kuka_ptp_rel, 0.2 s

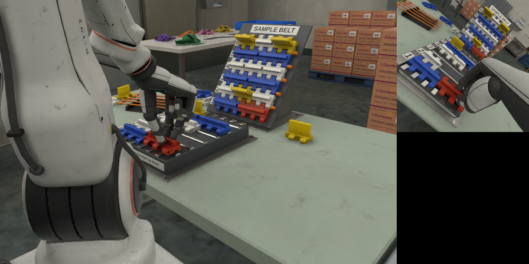R joints -48 -16 141 -56 37 65, 391 269 86, 2 1 -100, 99 16 2, 7, tips 21 50 176, 33 80 177, 8 76 177, -14 60 79, -31 60 72. Torso joints 406. Base. Camera -85 -353 402, 64 68 -37, 72 -69 -3

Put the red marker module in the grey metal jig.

PTP_REL {A1 0.00, A2 0.57, A3 0.19, A4 -0.76, A5 -0.61, A6 1.25}
GRIP(0.0)
